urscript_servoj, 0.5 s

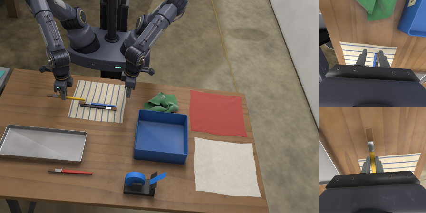R joints 4 40 19 89 -36 63 -56, 516 -161 71, 0 0 -100, -100 6 0, 13. L joints 3 33 21 96 -31 62 -58, 475 136 98, 0 -7 -100, 100 -1 0, 36. Torso joints 405. Base. Camera 1630 169 1248, -68 8 -73, -2 99 12
servoj([0.0634, 0.6898, 0.3288, 1.5453, -0.6283, 1.0957, -0.9744]) # right
rq_move(225) # right
servoj([0.0545, 0.5689, 0.3714, 1.6782, -0.5382, 1.0743, -1.0140]) # left
rq_move(172) # left
set_torso([0.405])
set_base([0.000, 0.000, 0.0000])

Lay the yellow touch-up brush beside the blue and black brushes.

servoj([-0.1443, 0.7635, 0.3364, 1.5706, -0.6316, 1.0826, -0.7489]) # right
rq_move(235) # right
set_base([0.000, 0.000, 0.0005])
